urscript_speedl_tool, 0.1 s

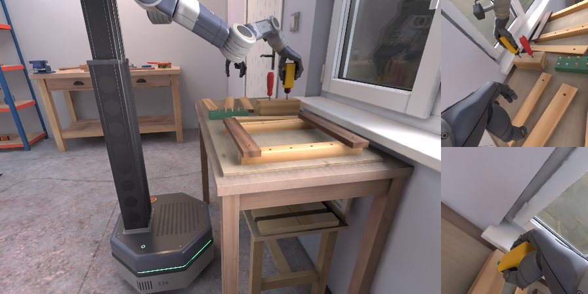R 313 123 1113, 1 100 4, 99 -2 17, 38, tips 16 15 124, 21 68 125, 4 68 125, -13 67 122, -27 65 109. L 75 127 1325, 0 100 0, -90 0 44, 60, tips 15 -9 125, 23 -84 126, 6 -84 125, -10 -40 66, -22 -39 59. Base. Camera 1065, -1 39 92, 100 2 0

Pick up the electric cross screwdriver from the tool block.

speedl(in_tool([0.007, 0.004, -0.139, 0.00, 0.00, 0.00]), a=5) # right
rq_move(196) # right
set_thumb([-0.008, 0.021, -0.013]) # right
set_index([-0.001, -0.009, -0.012]) # right
set_middle([0.000, 0.000, 0.000]) # right
set_ring([0.000, 0.000, 0.000]) # right
set_little([0.000, 0.000, 0.000]) # right
speedl(in_tool([0.000, 0.000, 0.000, 0.00, 0.00, 0.00]), a=5) # left
rq_move(93) # left
set_thumb([0.000, 0.000, 0.000]) # left
set_index([0.000, 0.000, 0.000]) # left
set_middle([0.000, 0.000, 0.000]) # left
set_ring([0.000, 0.000, 0.000]) # left
set_little([0.000, 0.000, 0.000]) # left
set_base([0.000, 0.000, 0.00])
